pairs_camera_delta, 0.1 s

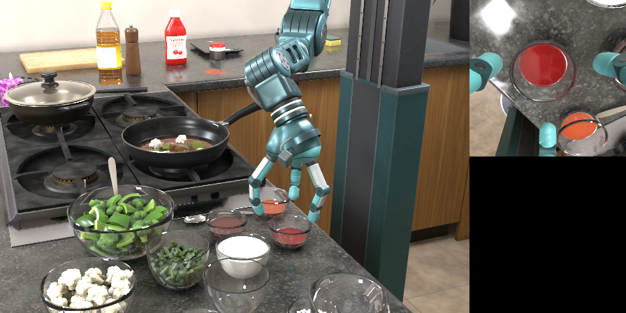R 97 86 1158, -5 94 35, -72 -27 64, 91, tips 0 -54 153, 47 27 152, -47 27 152. Base. Camera 582, 1 -93 -37

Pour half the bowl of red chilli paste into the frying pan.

position x=-7 y=-5 z=-5 rotation rx=-1.6 ry=-14.4 rz=+1.3 grip=+1 thumb thumb_x=+0 thumb_y=-1 thumb_z=+0 index index_x=+0 index_y=+0 index_z=+0 middle middle_x=+0 middle_y=+0 middle_z=+0 | base forward=+0 left=+0 turn_left=+0.0
